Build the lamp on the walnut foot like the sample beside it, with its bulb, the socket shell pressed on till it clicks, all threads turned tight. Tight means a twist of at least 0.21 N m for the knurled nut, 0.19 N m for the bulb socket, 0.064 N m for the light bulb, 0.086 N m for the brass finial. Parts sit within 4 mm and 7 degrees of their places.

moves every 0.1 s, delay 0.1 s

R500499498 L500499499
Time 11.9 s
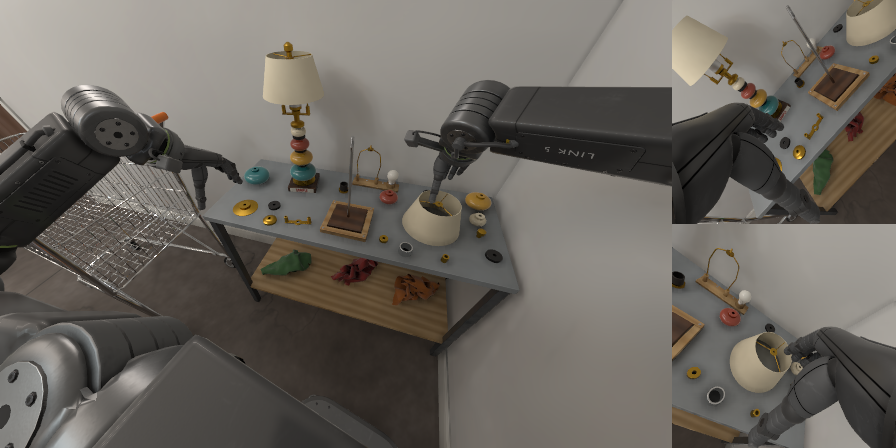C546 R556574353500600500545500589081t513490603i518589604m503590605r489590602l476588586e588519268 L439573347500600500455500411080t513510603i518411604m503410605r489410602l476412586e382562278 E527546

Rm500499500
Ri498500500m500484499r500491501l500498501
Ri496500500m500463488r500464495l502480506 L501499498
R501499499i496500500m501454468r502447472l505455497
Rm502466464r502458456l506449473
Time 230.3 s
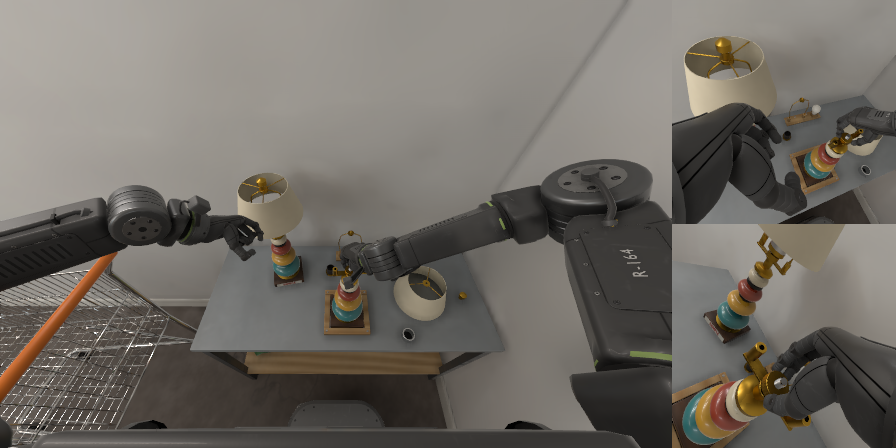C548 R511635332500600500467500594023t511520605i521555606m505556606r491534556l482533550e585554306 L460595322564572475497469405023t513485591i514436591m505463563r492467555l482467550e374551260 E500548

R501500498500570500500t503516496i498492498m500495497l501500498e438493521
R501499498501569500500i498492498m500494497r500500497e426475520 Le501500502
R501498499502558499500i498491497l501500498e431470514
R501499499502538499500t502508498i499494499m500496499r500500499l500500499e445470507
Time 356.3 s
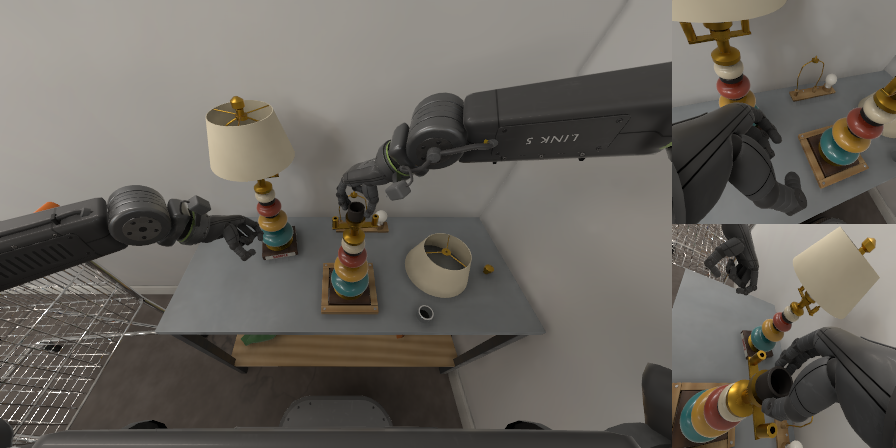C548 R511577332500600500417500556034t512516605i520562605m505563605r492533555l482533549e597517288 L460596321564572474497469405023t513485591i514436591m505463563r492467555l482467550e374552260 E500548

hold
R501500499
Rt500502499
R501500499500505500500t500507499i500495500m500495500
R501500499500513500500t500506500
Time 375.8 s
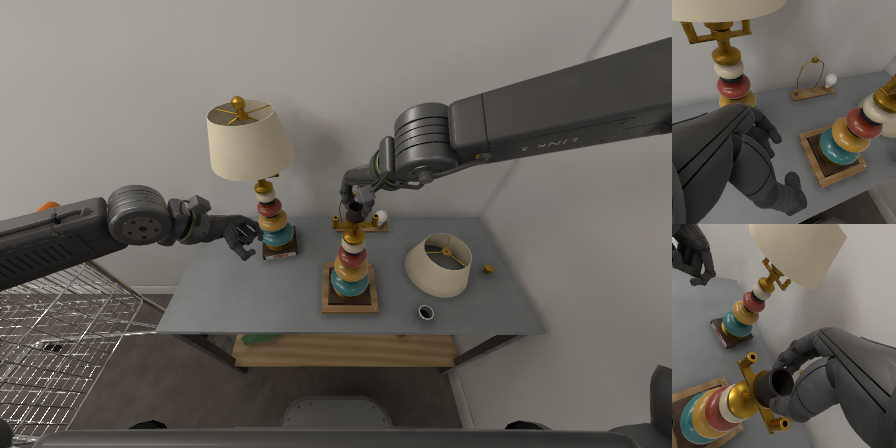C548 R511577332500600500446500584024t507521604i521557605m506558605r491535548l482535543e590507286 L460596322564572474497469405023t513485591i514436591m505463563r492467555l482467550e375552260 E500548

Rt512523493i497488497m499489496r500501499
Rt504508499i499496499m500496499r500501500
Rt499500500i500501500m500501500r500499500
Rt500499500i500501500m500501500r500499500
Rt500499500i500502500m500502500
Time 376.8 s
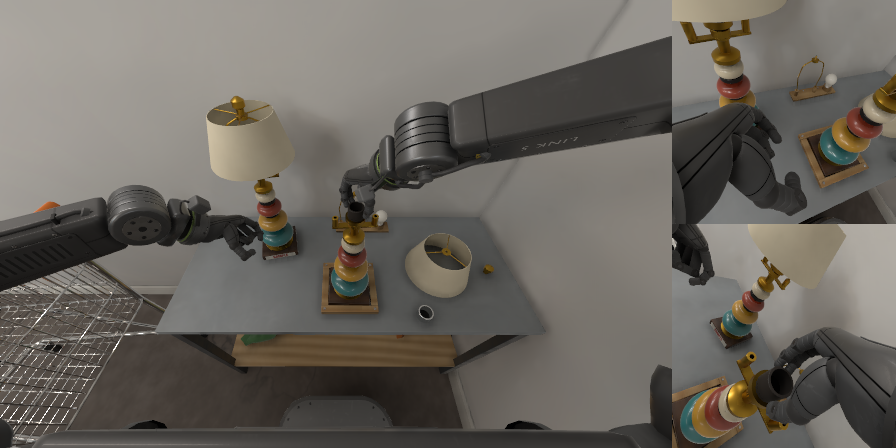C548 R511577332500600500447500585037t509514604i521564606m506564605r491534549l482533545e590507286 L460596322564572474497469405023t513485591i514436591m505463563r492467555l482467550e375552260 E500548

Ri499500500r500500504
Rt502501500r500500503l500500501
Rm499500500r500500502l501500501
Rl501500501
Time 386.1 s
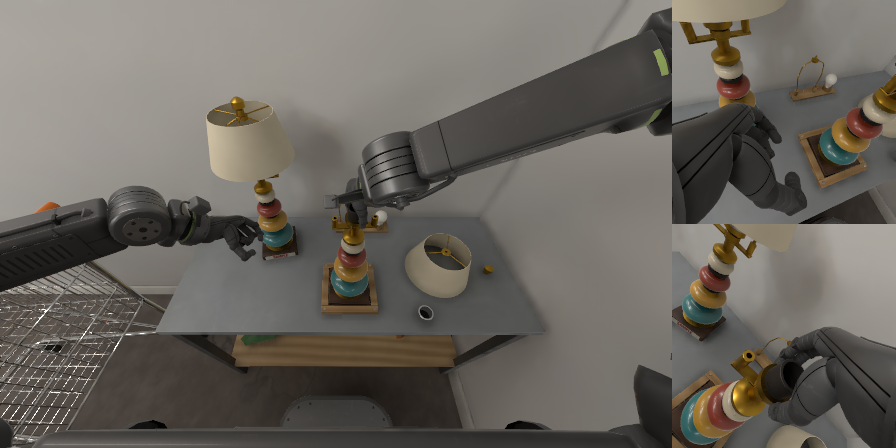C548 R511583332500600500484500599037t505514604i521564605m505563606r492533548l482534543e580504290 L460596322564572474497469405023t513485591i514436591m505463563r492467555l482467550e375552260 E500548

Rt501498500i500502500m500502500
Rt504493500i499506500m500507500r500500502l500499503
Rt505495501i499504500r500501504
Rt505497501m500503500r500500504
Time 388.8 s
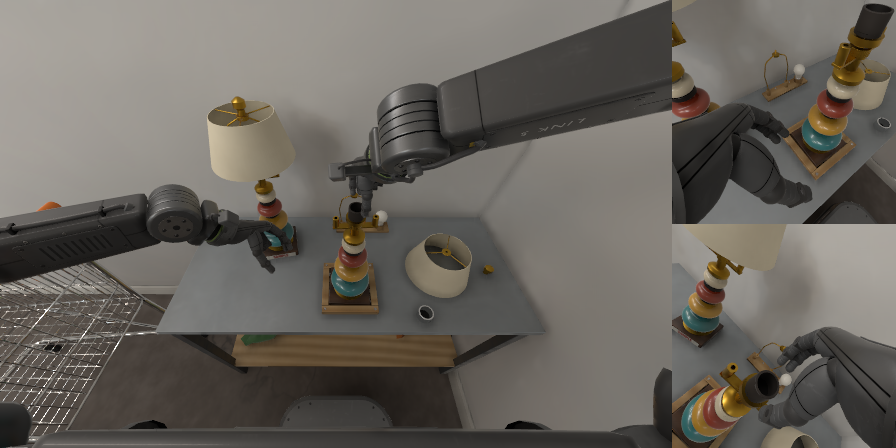C548 R515569331494600498484501599048t512508605i520569605m505570606r492533555l482533550e589502282 L474602317543582462464477410059t512495605i520423606m505424606r492467555l482467550e382552275 E500548

R566508479486500527500e591560456 L561527471514536508500t500498500i500501500m500502500r500500501l500500501e539505554
R570506473486499528500e591578446 L562530468515534507500i500504500m500505500r500500501l500500501e545508553
R565489469487497524500e575576441 L561532464516531504500
R558473466489495520500e555566441 L559534462516528502500i500504500
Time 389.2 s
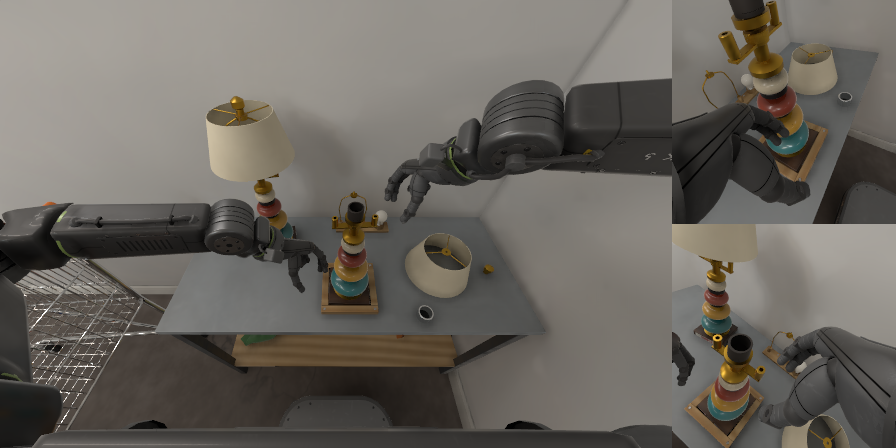C548 R533570323466593484481511598048t512508605i520569605m505570606r492533555l482533550e616522266 L492611308521590463434485426053t512493605i520426606m505428606r492466556l482467550e394554292 E500548

R550460466491493516500 L558536461515524501500t500496500i499500500m500501499r500500499l500500499
R543454467492492513500 L558537463514521500500t501491500i500502500m500504499r500500498l500500498
R535459472494492510500 L560538470514518500500t500501500m500500499r499500500l500499500
R527467478495494507500 L563538479514515500500m500499501r500500501l500500501
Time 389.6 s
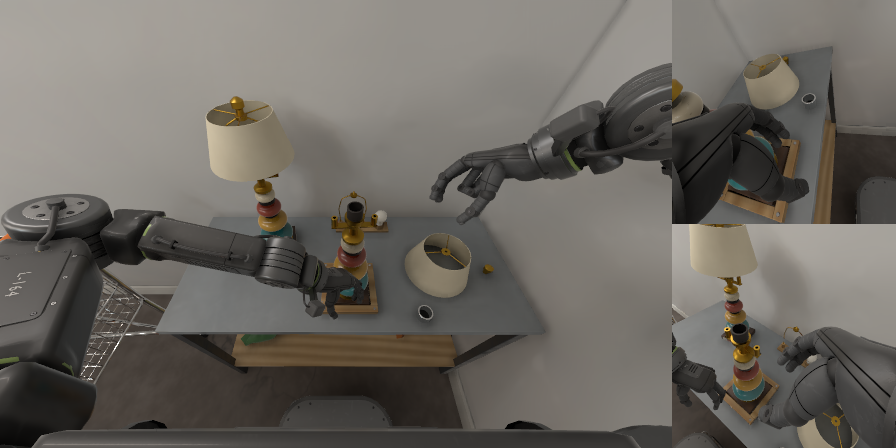C548 R548557313453584473473515595048t512508605i520569605m505570606r492533555l482533550e626537251 L510623297512596473418494444046t513488605i520428606m505430605r492466555l482467549e412564304 E500548

R517479485496496504500 L565537491514511501500m500498501l500500501
L566536502513508501500e573531513
L565533514512504503500e573523509
L563531524512501504500e572516505
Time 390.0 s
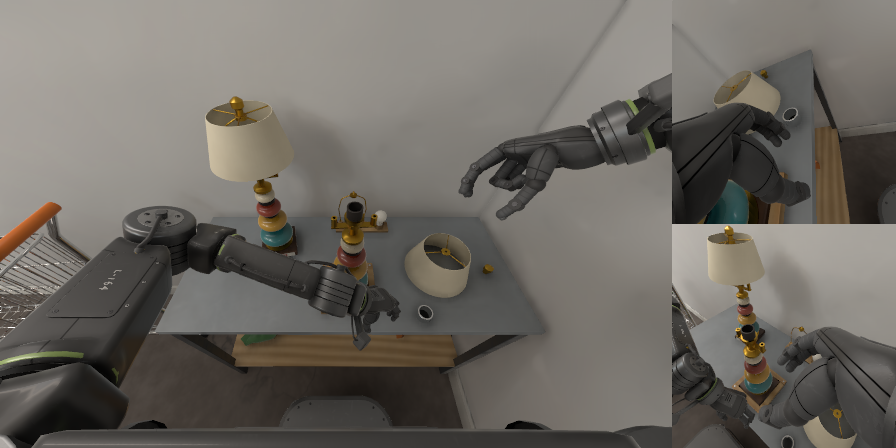C548 R552552310451582469469517594048t512508605i520569605m505570606r492533555l482533550e627540248 L530635297507599486412500453052t512493605i520428606m505428606r492466556l482467550e434575309 E500548

L561528532511498505500e570512500
L557525535511497505500e564515494
L548520532509497504500e552519489
L536515525507497503500e538522487
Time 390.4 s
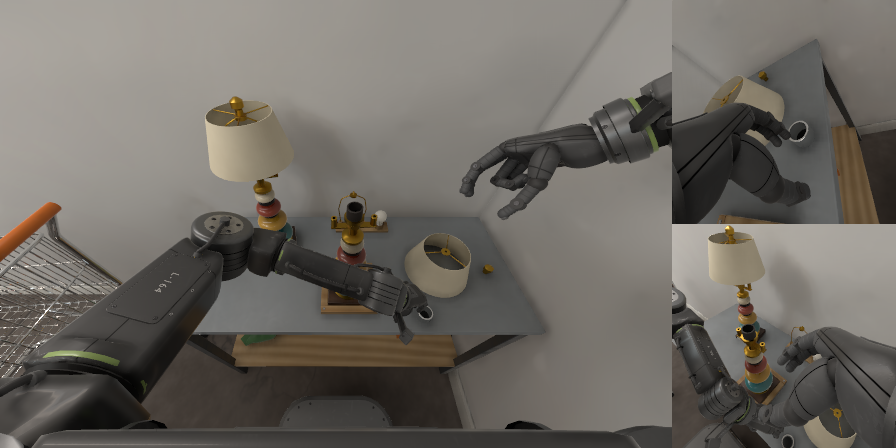C548 R552552310451582469469517593048t512508605i520569605m505570606r492533555l482533550e627540248 L550644308501600498412500452052t512493605i520428606m505428606r492466556l482467550e455579308 E500548

L521509516e522517490
Le511510494
L502501504
hold
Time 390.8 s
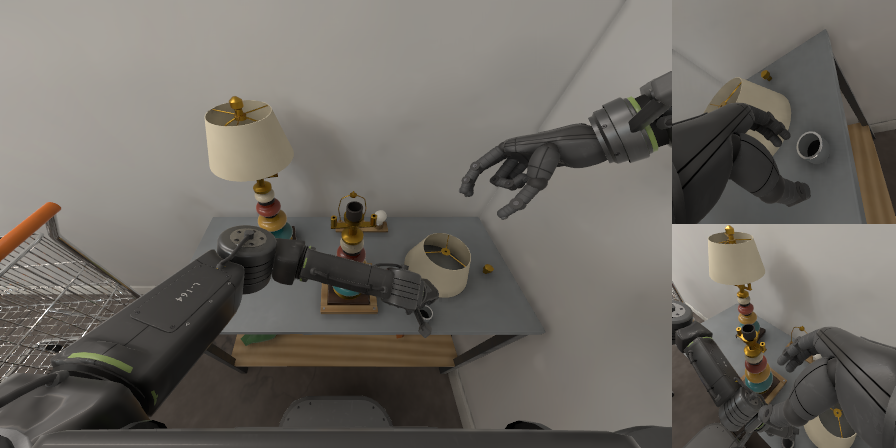C548 R552551310452582469469517593048t512508605i520569605m505570606r492533555l482533550e627539248 L555645311500600500413500451052t512493605i520428606m505428606r492466556l482467550e461583306 E500548

hold
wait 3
R497499499 L498500499
L497500499
R497500499
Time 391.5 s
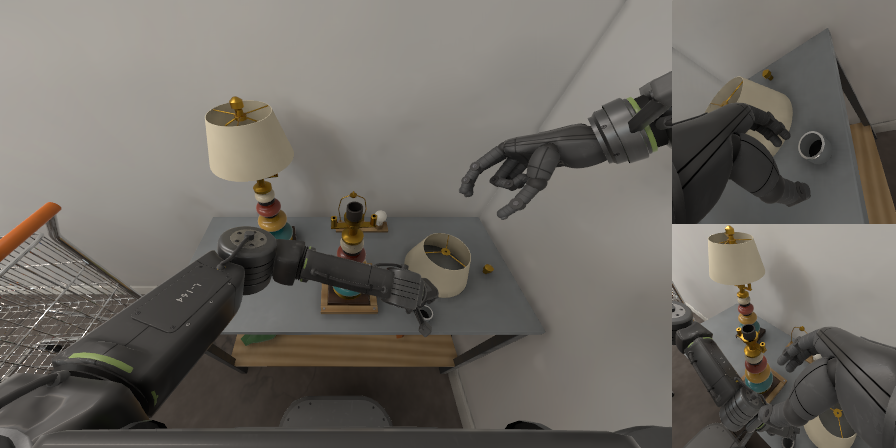C548 R552552310451582469469517593048t512508605i520569605m505570606r492533555l482533550e627539249 L554646311501600500413501450052t512493605i520428606m505428606r492466556l482467550e460583306 E500548

hold
hold
hold
L511507499e511513491
L521515498500500501500e521525482
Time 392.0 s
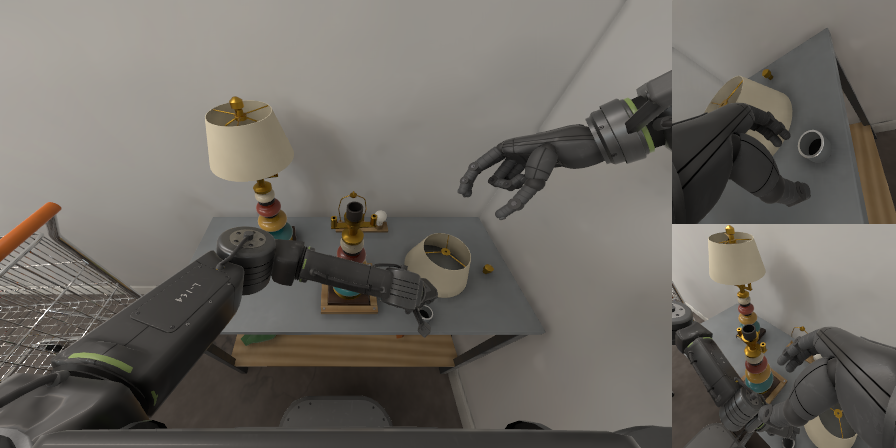C548 R552552310451582469469517593048t512508605i520569605m505570606r492533555l482533550e627539249 L554646311500600500413501450052t512493605i520428606m505428606r492466556l482467550e461584305 E500548

R499499499 L526523497e525533475
L522526497e523533474
L514526498e515530476
L506524498e509527478
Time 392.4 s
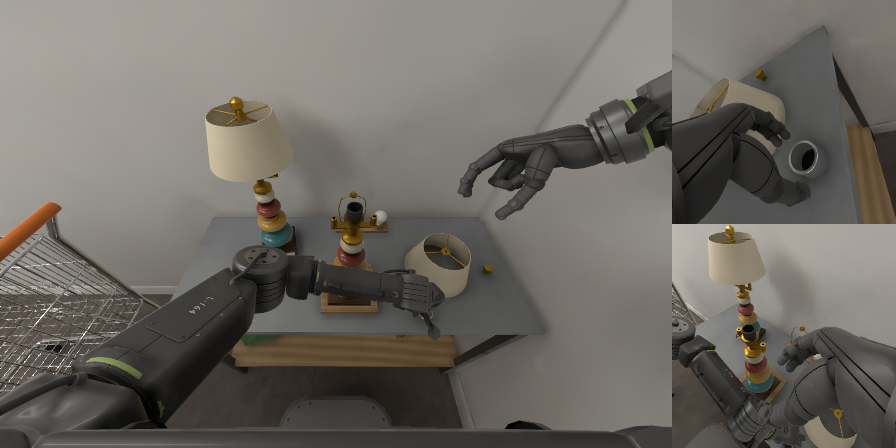C548 R552552310451582469469517593048t512508605i520569605m505570606r492533555l482533550e627539249 L561653310499600500413499451052t512493605i520428606m505428606r492466556l482467550e468594298 E500548

L501517499
L500510499
hold
Lt500497500i500502500m500503500
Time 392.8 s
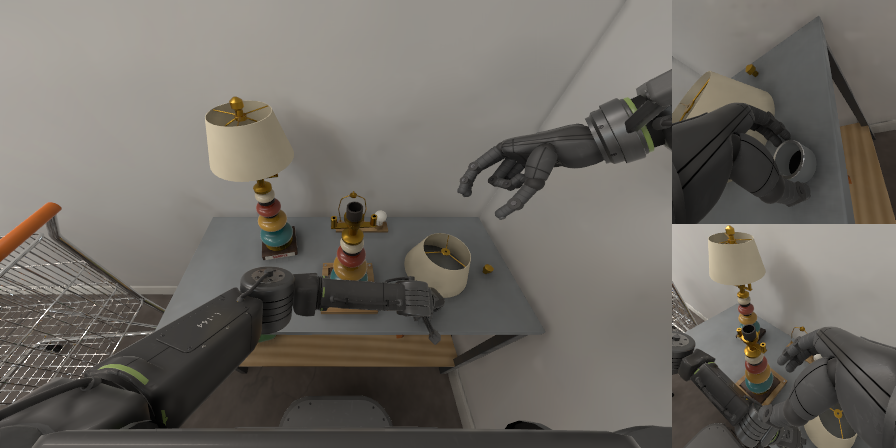C548 R552552310452582469469517593048t512508605i520569605m505570606r492533555l482533550e627539249 L563658310499600500413499451052t512493605i520428606m505428606r492466556l482467550e469599294 E500548

Lt500495500i500504500m500505500
Lt500495500i500504500m500505500
Lt500495500i500505500m500506500
Lt500496500i500505500m500506500
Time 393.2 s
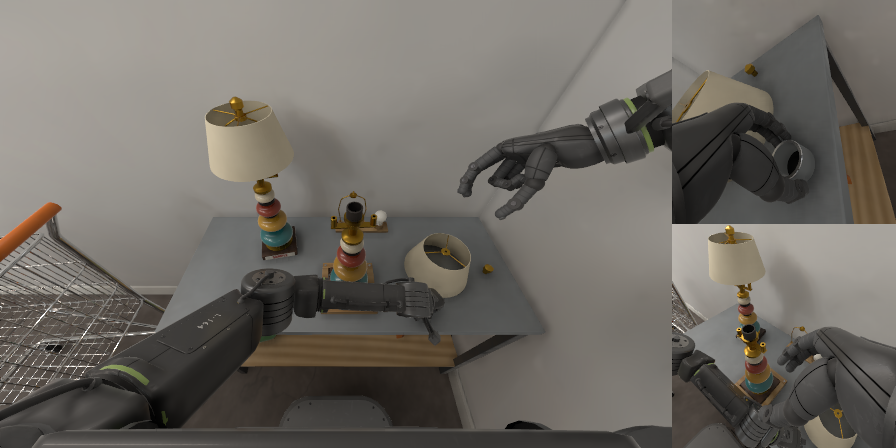C548 R552552310451582469469517593048t512508605i520569605m505570606r492533555l482533550e627539249 L563659310499600500413500450043t512488605i520432606m505433606r492466556l482467550e469599294 E500548

Lt500496500i500505500m500506500
Lt500496500i500506500m500506500
Lt500501500i500506500m500500499
L499499499t500499500i500501500m500502499
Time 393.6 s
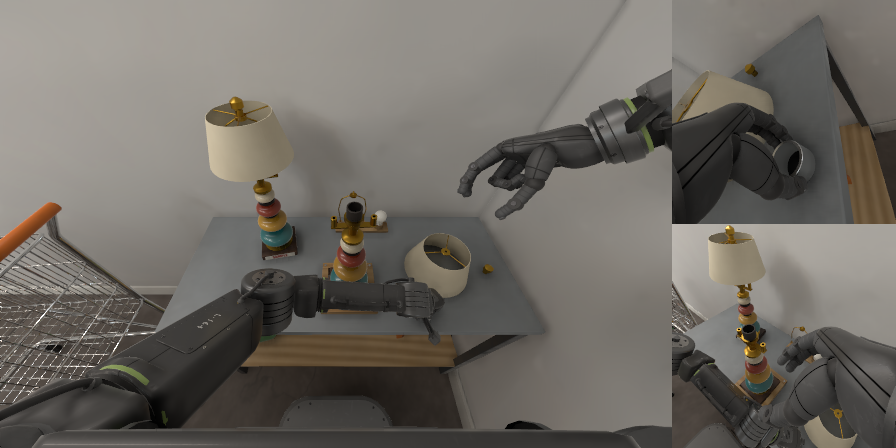C548 R552552310451582469469517593048t512508605i520569605m505570606r492533555l482533550e627539249 L563659310499600500413500450036t513487605i520438606m505438606r492466556l482467550e469599294 E500548

Lt500493499i500502499m500504499r500500499l500500499
Lt501488498i499503499m500506499r500500498l500500498
Lt501485498i499506499m500507498r500500497l501500498
L499497499t501487498l501500498
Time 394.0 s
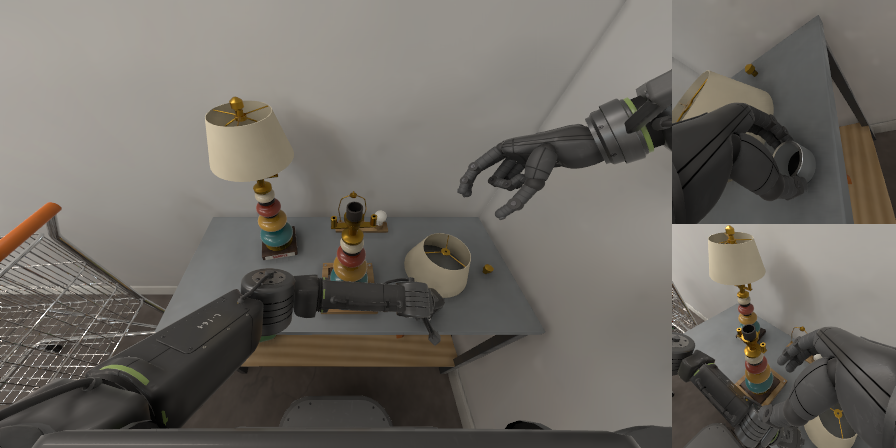C548 R552552310451582469469517593048t512508605i520569605m505570606r492533555l482533550e627539249 L563659310499600500413500450034t513486604i520439605m505439606r492466554l482467549e469599294 E500548

L499490499t501487498i499507499m500508498r500500498l501500498e499502499
L499481499r500500498e497503499
L499477499r500500498l500500498e497502500
L499477499
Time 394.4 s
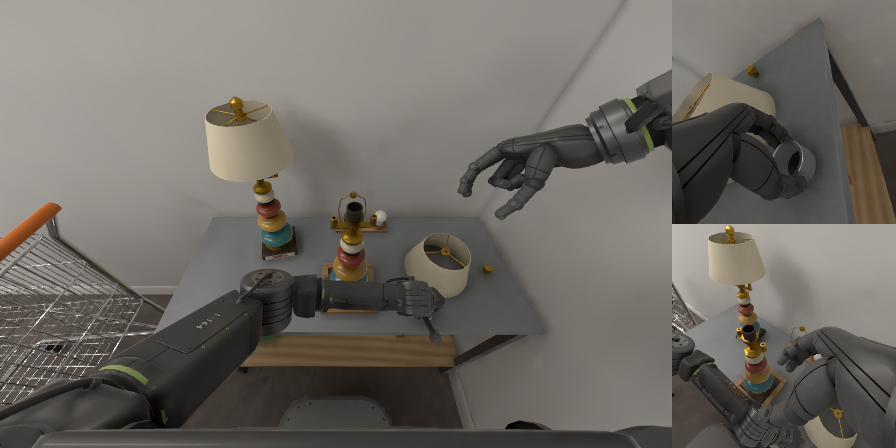C548 R552552310451582469469517593048t512508605i520569605m505570606r492533555l482533550e627539249 L563654310500600500413500450034t513486605i520439606m505439606r492467551l483467546e468599294 E500548

L499484499r500500498l500500498
hold
Lr500500498l500499498
hold
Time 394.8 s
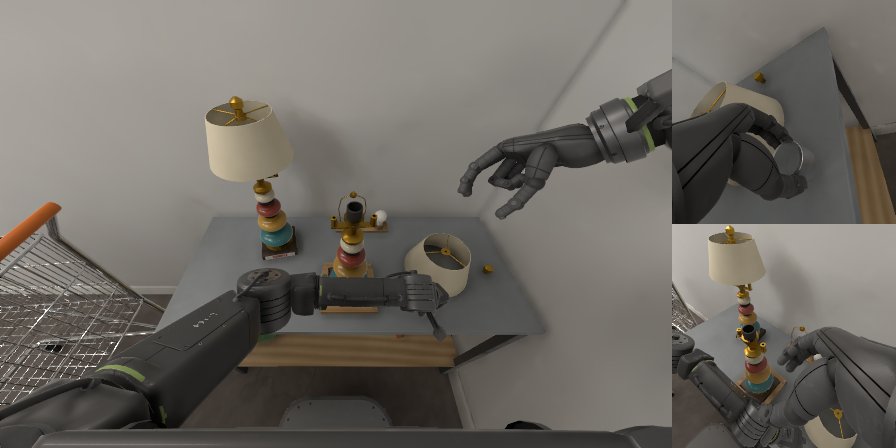C548 R552552310451582469469517593048t512508605i520569605m505570606r492533555l482533550e627539249 L563650310500600500413500450034t513486605i520439606m505439606r492467549l482467545e467599294 E500548

hold
L491483500500501500500t500487498r499499499l500499499
L483467501501502499500
L474449502501504499500
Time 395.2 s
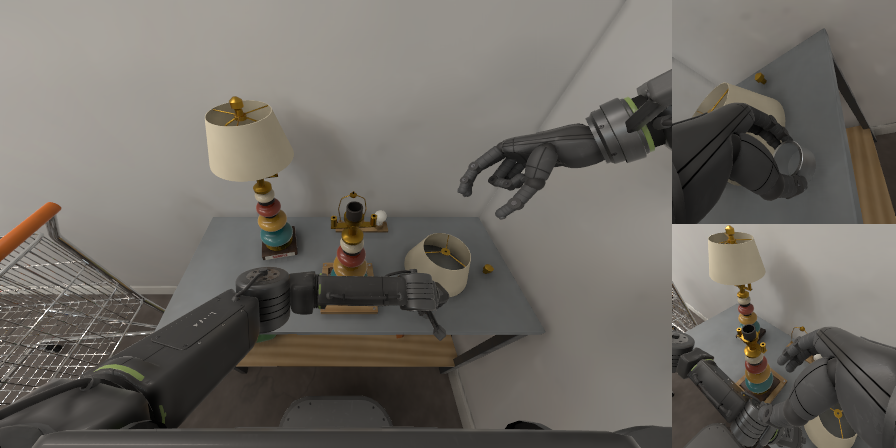C548 R552552310451582469469517593048t512508605i520569605m505570606r492533555l482533550e627539249 L561647311500600500413500451034t513486605i520439606m505439606r492466548l482466543e465598296 E500548

L469439501501505499500
L467433501501505499500i500506499r500499499e467472523
L466430502501505500500e468466524
L465429503501505500500e469455526
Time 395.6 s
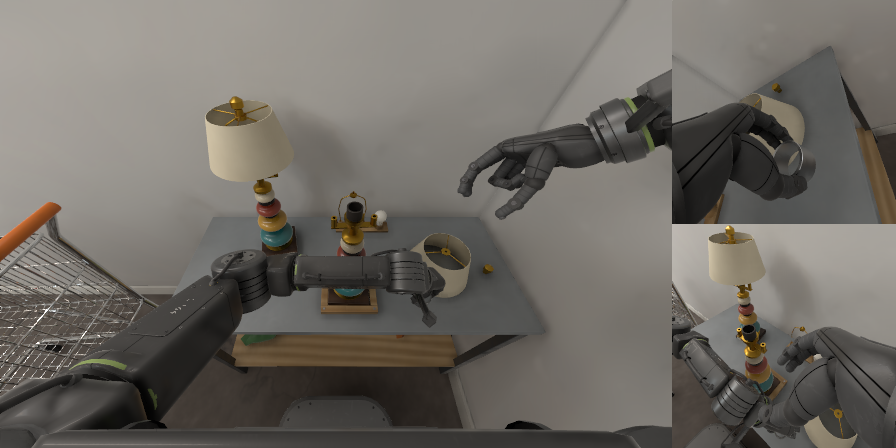C548 R552552310451582469469517593048t512508605i520569605m505570606r492533555l482533550e627539249 L550625312501600502410502456034t513486605i521439606m505439606r492465547l482465543e455591303 E500548

L464430505501505500500e467443527
L464430507501505500500e466435525
L464430509501505500500e465429520
L465430512500505501500e467436513
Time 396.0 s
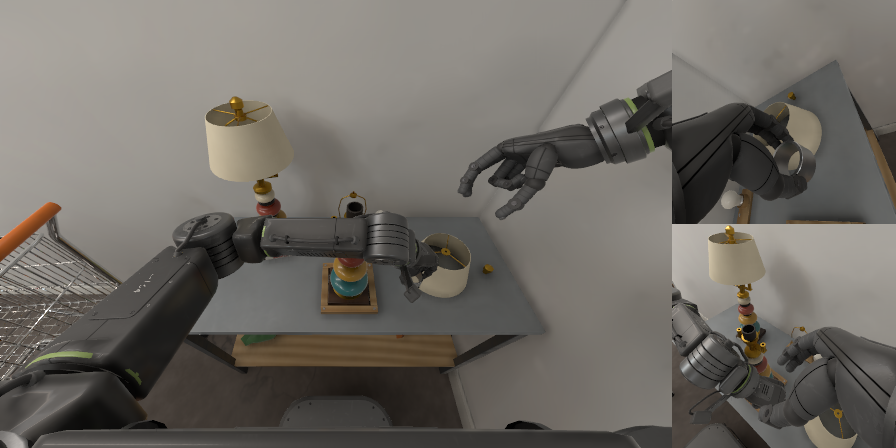C548 R552552310451582469469517593048t512508605i520569605m505570606r492533555l482533550e627539249 L541606314502600503408503460034t512486605i521439606m505439606r492465547l482465543e444572311 E500548

L465431514499505501500e468443507
L465432516499505501500e469452501
Re499496500 L464432517499505501500e469449498
L463433520499505501500e468452494
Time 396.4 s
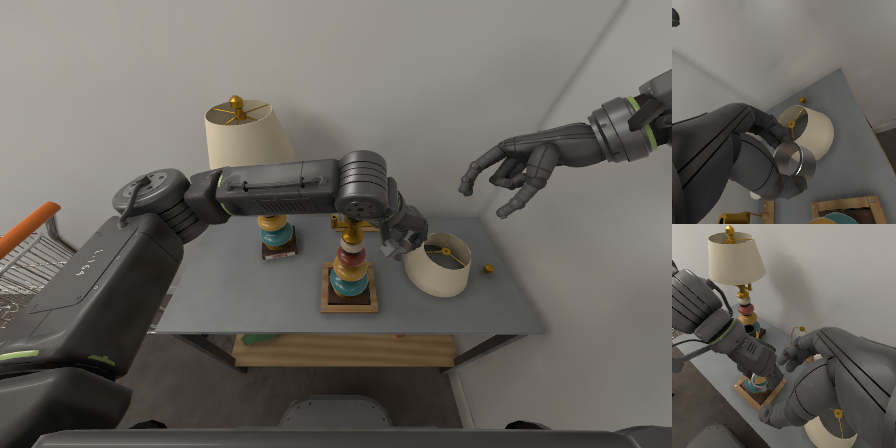C548 R552552310451582469469517593048t512508605i520569605m505570606r492533555l482533550e627539248 L529583320501600503406502466034t512486605i521439606m505439606r492465547l482465543e434556312 E500548

L460437522499504501500e468454491
L457447527499504501500e466463488
L454460530
L461482526499503500500
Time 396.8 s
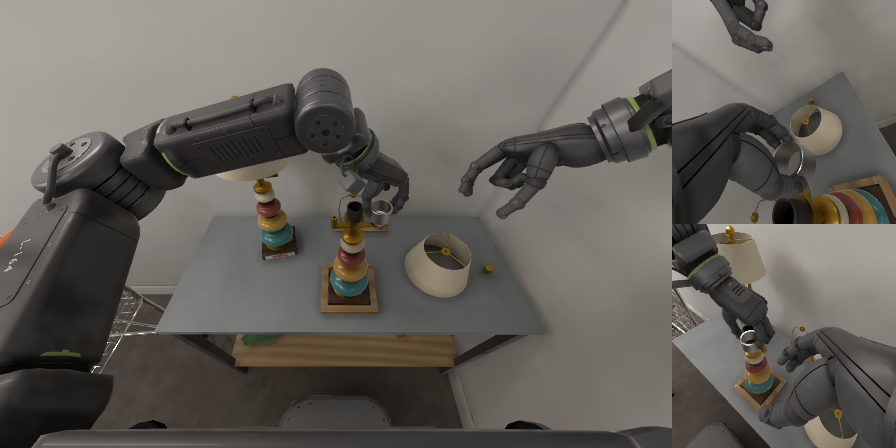C548 R552552310451582469469517593048t512508605i520569605m505570606r492533555l482533550e627539248 L518568327500600502405501469034t512486605i521439606m505439606r492465547l482465543e424543309 E500548

L471500519
L483507511
hold
hold
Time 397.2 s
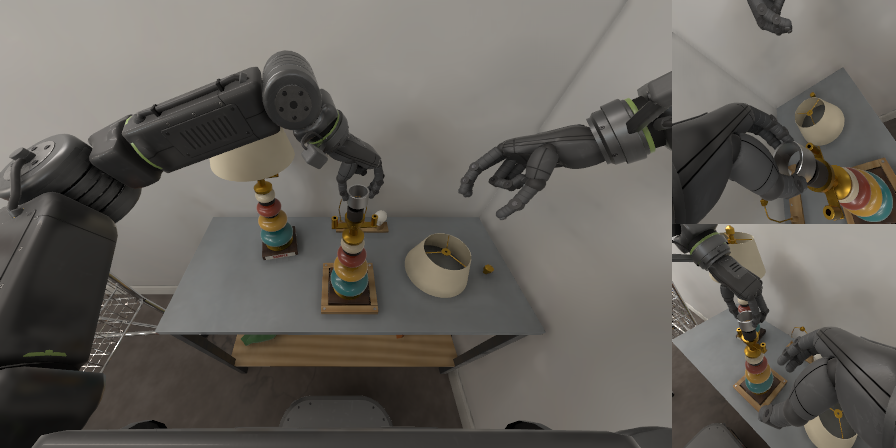C548 R552552310451582469469517593048t512508605i520569605m505570606r492533555l482533550e627539248 L510568332500600501404501471034t512486605i521439606m505439606r492465547l482465543e419544307 E500548

hold
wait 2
L499502498
L499504497t502487498i499506499r500499500
L499507497
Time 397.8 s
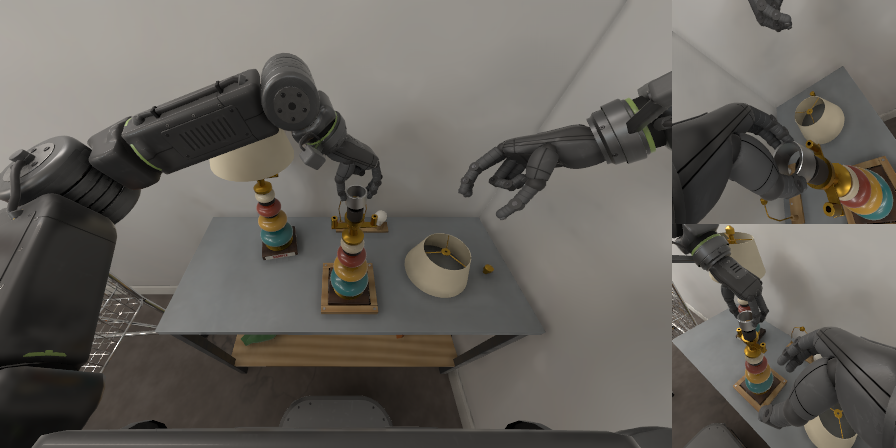C548 R552552310451582469469517593048t512508605i520569605m505570606r492533555l482533550e627539248 L510569332500600501404501471034t513486605i521439606m505439606r492465547l482465543e418545307 E500548

L499509497
L499511498
L499511499
L499508499
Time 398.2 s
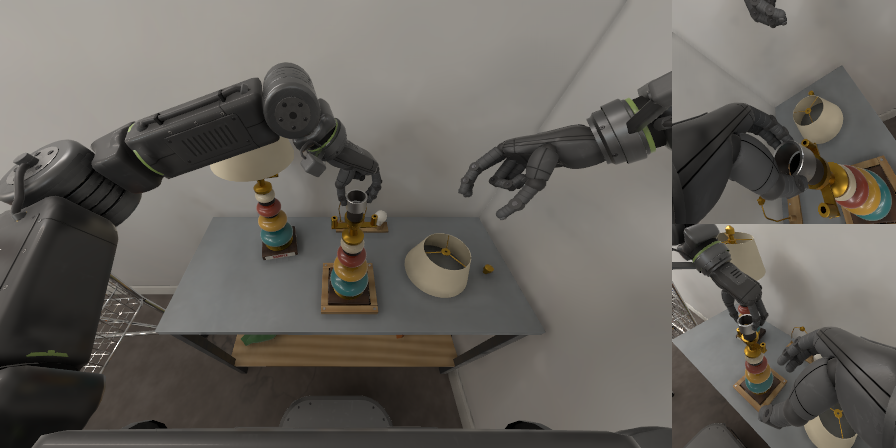C548 R552552310451582469469517593048t512508605i520569605m505570606r492533555l482533550e627539248 L510571332500600501404501471034t514486605i520439606m505440606r492464547l482465543e418546307 E500548

hold
hold
hold
hold
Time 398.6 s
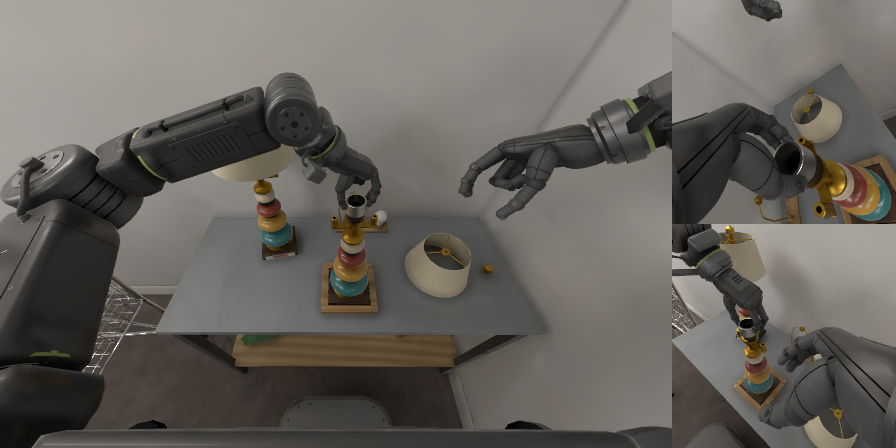C548 R552552310451582469469517593048t512508605i520569605m505570606r492533555l482533550e627539248 L510573332500600501404501471034t514486605i520439606m505440606r492464547l482465543e418547307 E500548

L498504499t500487498
L498508499
L498511499
L499511499
L499508499
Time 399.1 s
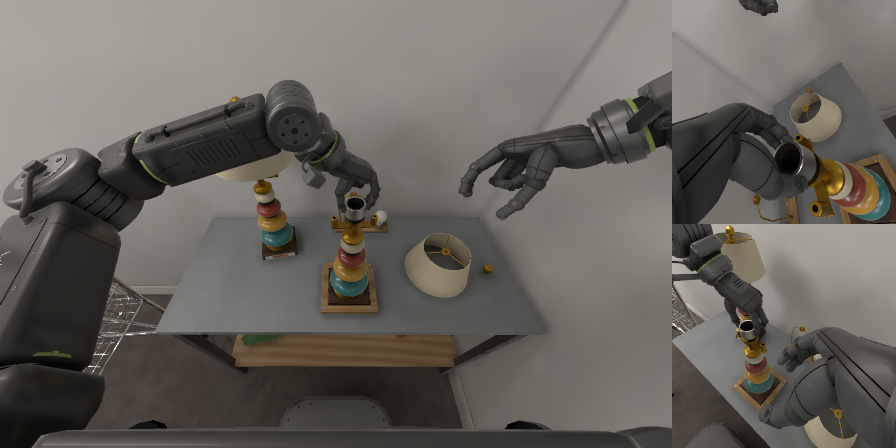C548 R552552310451582469469517593048t512508605i520569605m505570606r492533555l482533550e627539248 L510576332500600501404501471034t513486605i520439606m505439606r492464547l482465543e417549307 E500548

Lt500490498i499504499m500506498
Lt500497500i500501500m500502500
Lt500501500i500499500m500499500
Lt500501500i500499500
Lt500501500i500498500m500498500
Lt500502500i500497500m500497500
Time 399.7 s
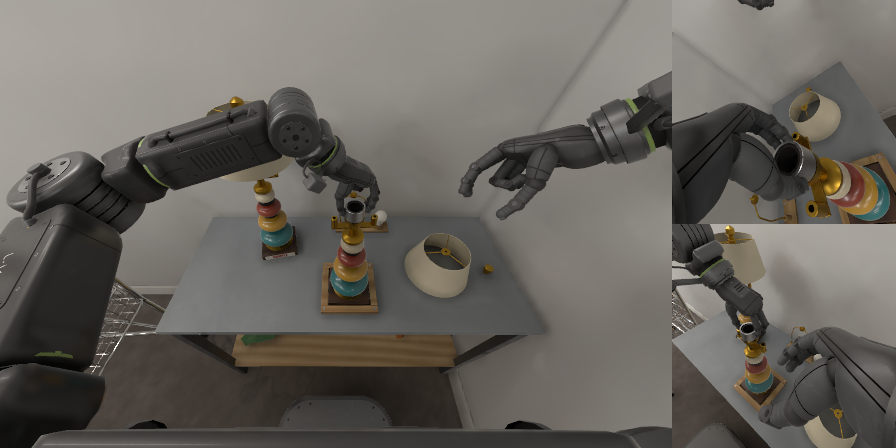C548 R552552310451582469469517593048t512508605i520569605m505570606r492533555l482533550e627539248 L510577332500600501404501471038t513488605i520437606m505437606r492464547l482465543e417549307 E500548

Lt500504500i500496500m500496500
Lt500502500i500496500m500496500r500500501l500500501
Lt500499500r500501503l500501503
Ll500502505
L499498499r500501505
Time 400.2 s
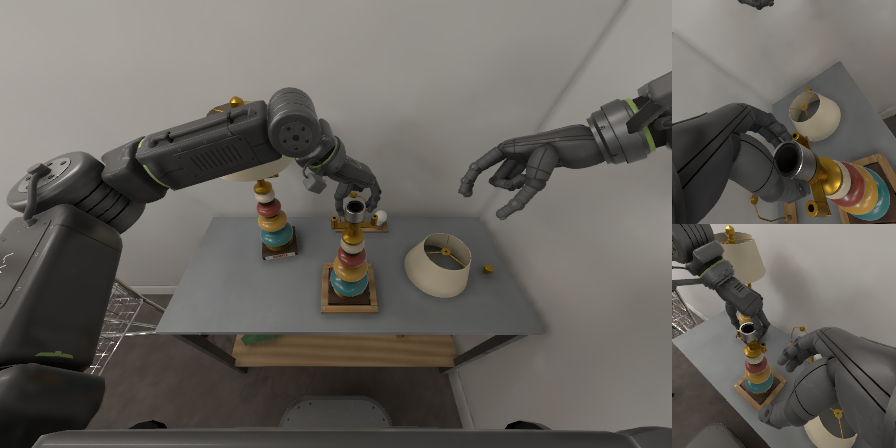C548 R552552310451582469469517593048t512508605i520569605m505570606r492533555l482533550e627539248 L510577332500600501404501471044t513490605i520433606m505433606r492465550l482467546e417549307 E500548

L499495499t499499500i499500500r500501504l500500503
L499491498r500500503l500500502
L499488498499500501500r500500502
L498488498t500499500r500500502l501500501
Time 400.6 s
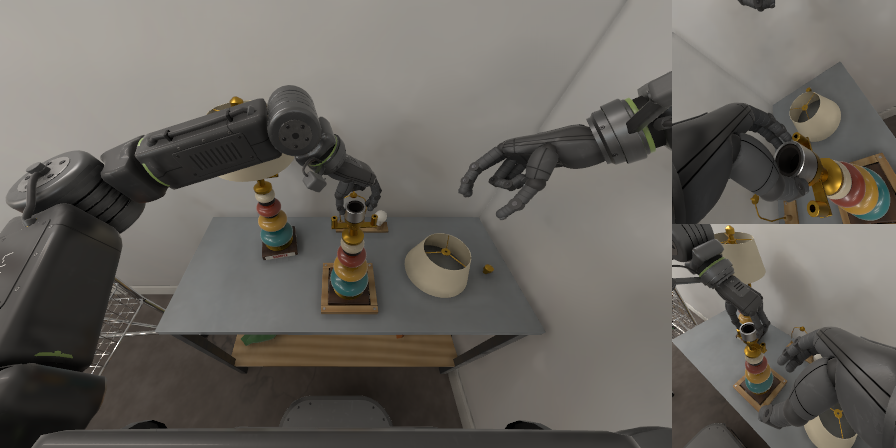C548 R552552310451582469469517593048t512508605i520569605m505570606r492533555l482533550e627539248 L510576332500600501404501471043t513489605i520433606m505433606r492466554l482467549e418548307 E500548

L498490498l501500501
hold
hold
L499499499t500497500i500503500m500504500
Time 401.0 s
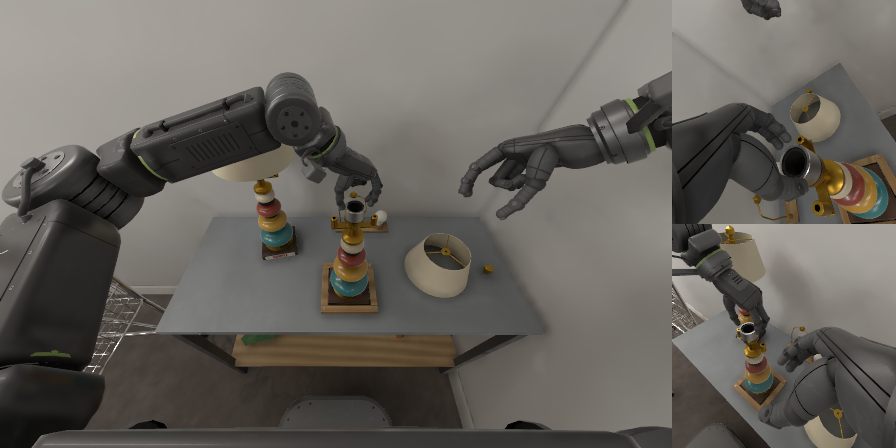C548 R552552310451582469469517593048t512508605i520569605m505570606r492533555l482533550e627539248 L510573332499600500404499471042t513488605i520433606m505433606r492466555l482467550e418547307 E500548

Lt500495500i500509500m500506500
Lt500495500i500505500m500506500
Lt500495500i500506500m500506500
Lt500495500i500504500m500505500
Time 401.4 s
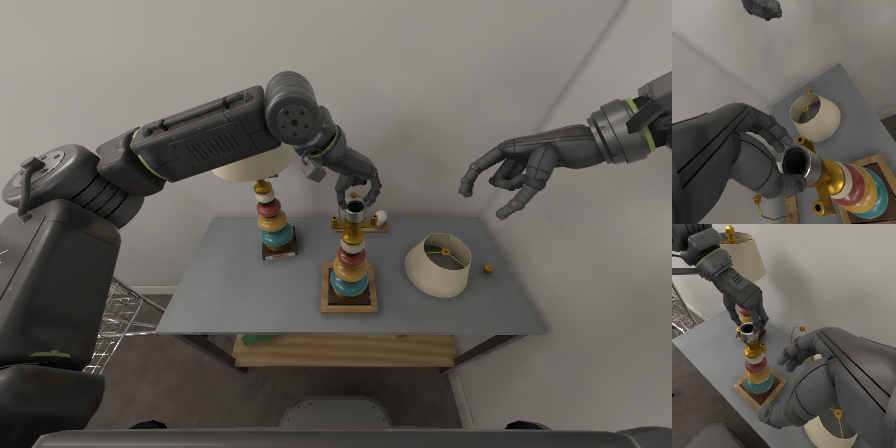C548 R552552310451582469469517593048t512508605i520569605m505570606r492533555l482533550e627539248 L510573332499600500404499471032t513483605i520439606m505439606r492466555l482467550e418547307 E500548

Lt500496500
Lt500497499i500502499m500503498
Lt500498500m500502499
Lm500502499
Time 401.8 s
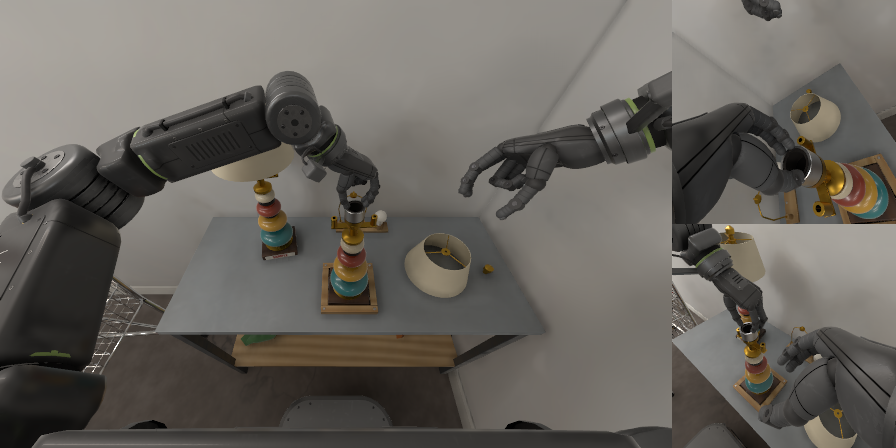C548 R552552310451582469469517593048t512508605i520569605m505570606r492533555l482533550e627539248 L510573332499600500404499471023t513479604i519444605m505441605r492466555l482467550e418547307 E500548

L498503498i500499500
L498506499m500503500
L498509499
L499512499m500504499e497502499
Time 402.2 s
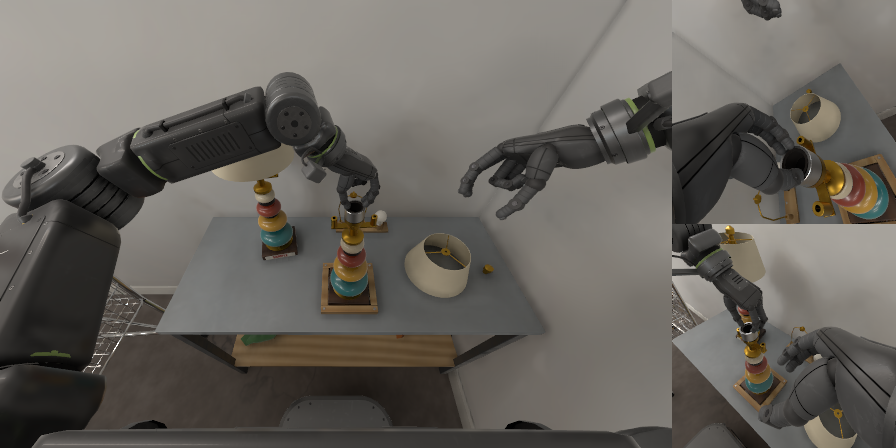C548 R552552310451582469469517593048t512508605i520569605m505570606r492533555l482533550e627539248 L510573332500600501404500471023t513478605i519443605m505441606r492466555l482467550e418548308 E500548

L499514499e497503499
L498516499m500505499e497505499
L498517499t500501500e499509500
L498516500t501498500m500505498
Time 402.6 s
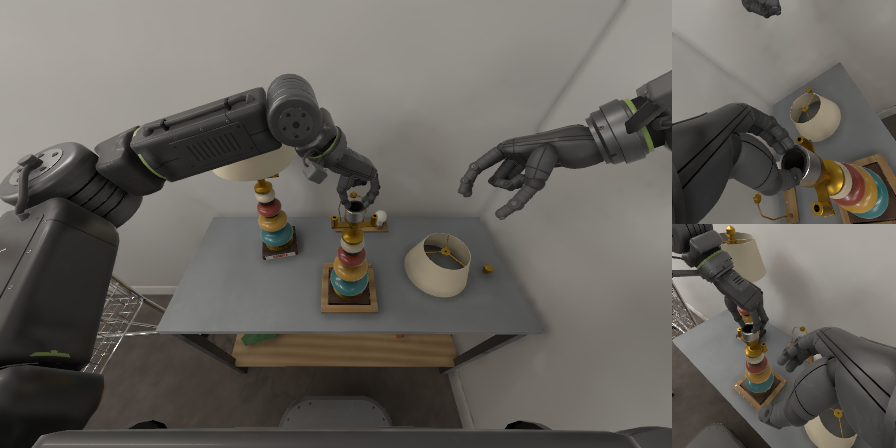C548 R552552310451582469469517593048t512508605i520569605m505570606r492533555l482533550e627539249 L510573332499600501404499471023t512477604i520443605m505440606r492466555l482467550e418546308 E500548

L498511500t501494499i500503500m500506498r500500499l500500499
L498506500t502489498i500505499m500508498r500500497l500500498
L499502500l501500498
L499498499r500500498l501500498
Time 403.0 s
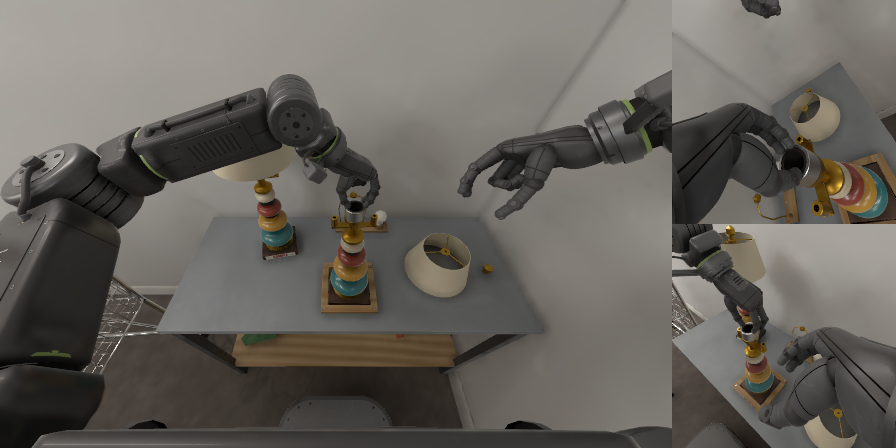C548 R552552310451582469469517593048t512508605i520569605m505570606r492533555l482533550e627539249 L510573332499600500404499471017t513472603i520444605m505441605r492466553l483467548e418547308 E500548

L499497499r500500498l501500498
L497497498t499509502i500498501m500501500r500500502l500500502
Lt499511503m500501500r500500502l500500502
hold
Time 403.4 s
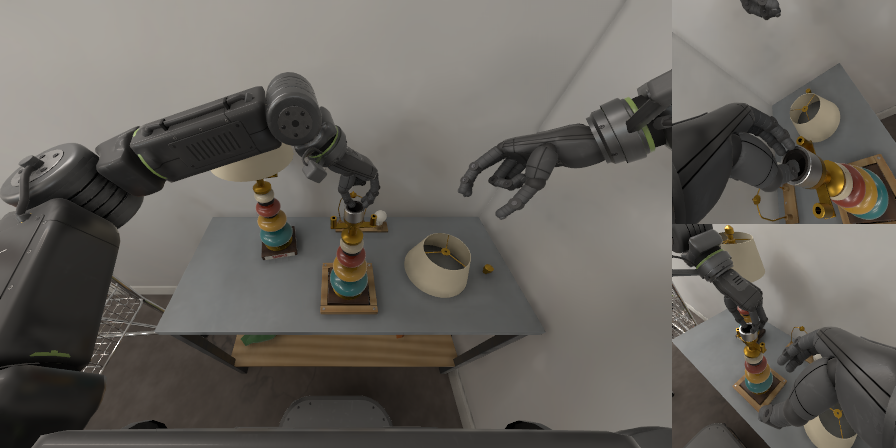C548 R552552310451582469469517593048t512508605i520569605m505570606r492533555l482533550e627539248 L510573332499600500404499471020t513475604i520443605m505441606r492466554l483467549e418547307 E500548

Lr500500502l500500501
Lm500505498l500500501
hold
Lm500506498
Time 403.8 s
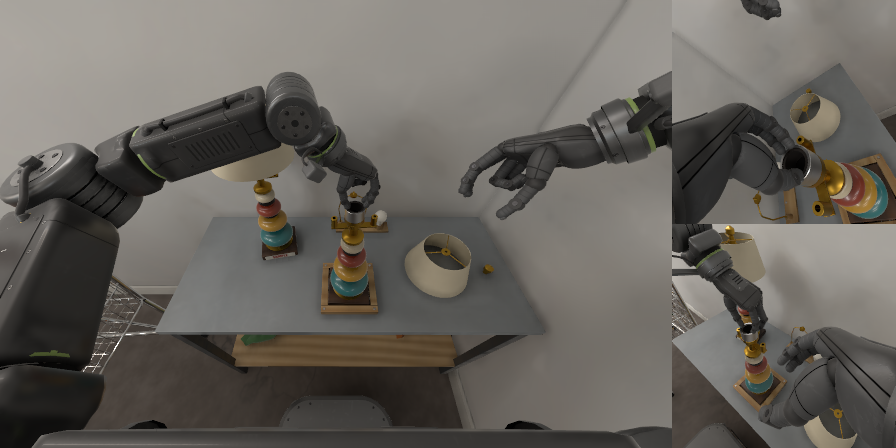C548 R552552310451582469469517593048t512508605i520569605m505570606r492533555l482533550e627539248 L510573332499600500404499471024t512478605i520443605m505441606r492466555l482467550e418547307 E500548

L498499499500500499500
L499499499m500500501
Lm500498501
hold
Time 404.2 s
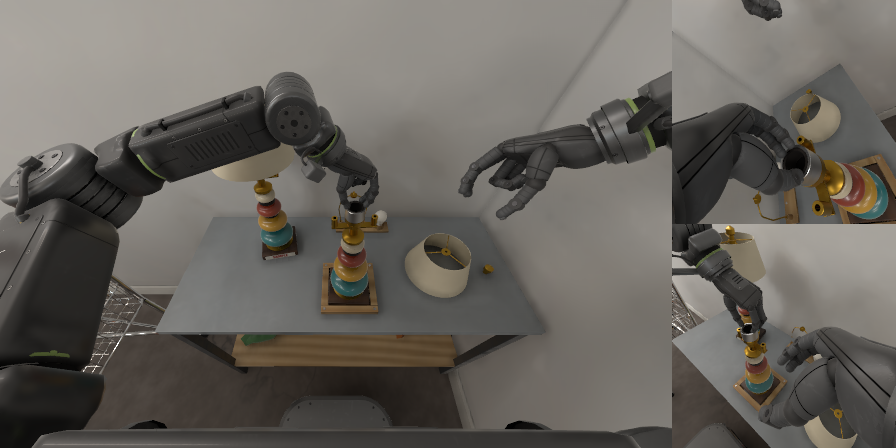C548 R552552310452582469469517593048t512508605i520569605m505570606r492533555l482533550e627539248 L510573332500600500404500471022t512478605i520443605m505444605r492466556l482467550e418547307 E500548

hold
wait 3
Lt500503500i500497500m500496500
Lt500509500i500491500m500491500
Lt500511500i500489500m500489500
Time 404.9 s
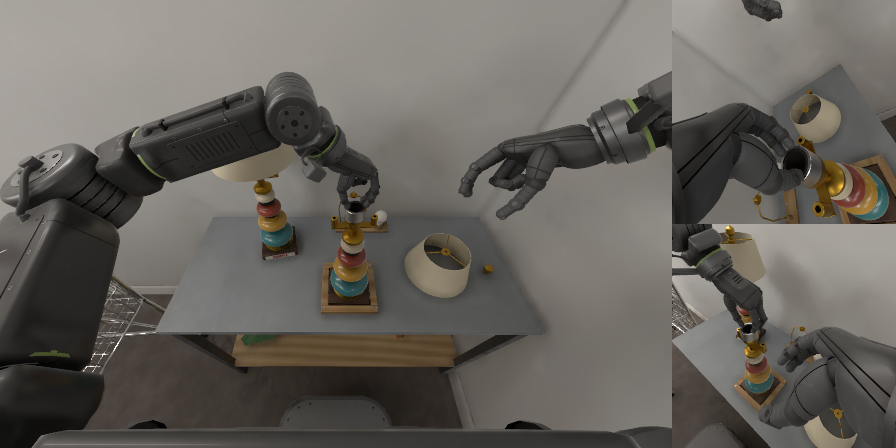C548 R552552310451582469469517593048t512508605i520569605m505570606r492533555l482533550e627539248 L510573332500600500404500471026t512480605i520441605m505441605r492466556l482467550e418547307 E500548

hold
hold
Li500499500
hold
